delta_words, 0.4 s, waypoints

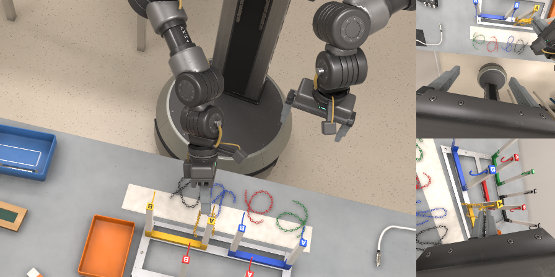R 128 1250 532, 12 74 -66, -16 -64 -75, 4. L 332 1054 645, 0 100 0, -94 0 33, 110. Camera 1422, 9 86 49, 99 -11 0

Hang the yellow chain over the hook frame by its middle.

R right 0 open 11 L right 0
